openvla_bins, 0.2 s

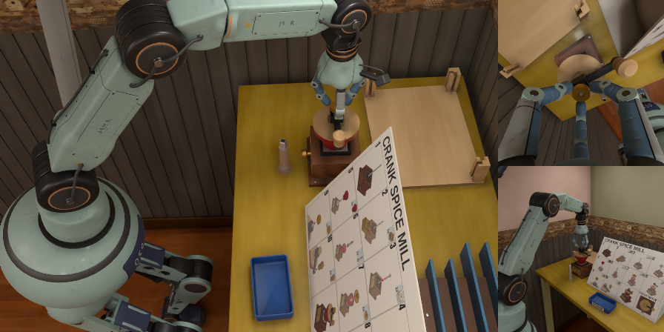R 189 -131 1207, 8 58 81, -88 42 -22, 31, tips 0 -23 147, 20 12 146, -21 12 147. Base. Camera 1925, -8 -58 -81

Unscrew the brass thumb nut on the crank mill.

128 128 128 128 128 128 40 128 131 128 126 127 128 131 127 128 128 128 128
